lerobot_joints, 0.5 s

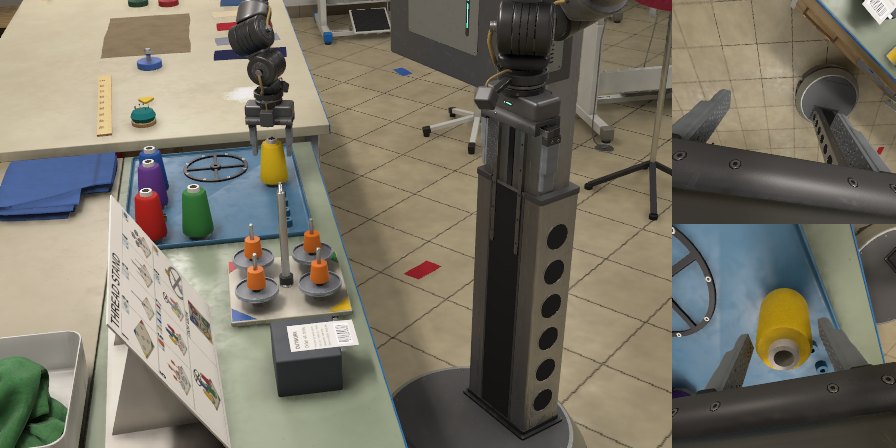R joints 77 76 -122 122 -51 -25 77, 283 -457 93, 0 0 -100, -78 63 0, 72. L joints -14 124 11 125 -66 24 138, 367 478 412, 0 0 -100, 0 -100 0, 110. Torso joints 894. Base. Camera 1231 1393 984, -46 -76 -47, -85 53 -3
{"right_j1.pos": 76.9, "right_j2.pos": 75.9, "right_j3.pos": -122.2, "right_j4.pos": 122.2, "right_j5.pos": -51.2, "right_j6.pos": -25.2, "right_j7.pos": 77.2, "right_grip.pos": 65, "left_j1.pos": -13.7, "left_j2.pos": 124.5, "left_j3.pos": 11.4, "left_j4.pos": 124.9, "left_j5.pos": -65.7, "left_j6.pos": 24.1, "left_j7.pos": 137.9, "left_grip.pos": 100, "t1.pos": 894.4, "forward.pos": 0.0, "left.pos": 0.0, "turn_left.pos": 0.0}

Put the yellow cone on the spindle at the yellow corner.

{"right_j1.pos": 76.4, "right_j2.pos": 75.6, "right_j3.pos": -122.3, "right_j4.pos": 121.8, "right_j5.pos": -50.5, "right_j6.pos": -25.3, "right_j7.pos": 76.8, "right_grip.pos": 29, "left_j1.pos": -13.7, "left_j2.pos": 124.5, "left_j3.pos": 11.4, "left_j4.pos": 124.9, "left_j5.pos": -65.7, "left_j6.pos": 24.1, "left_j7.pos": 137.9, "left_grip.pos": 100, "t1.pos": 894.4, "forward.pos": 0.0, "left.pos": 0.0, "turn_left.pos": 0.0}
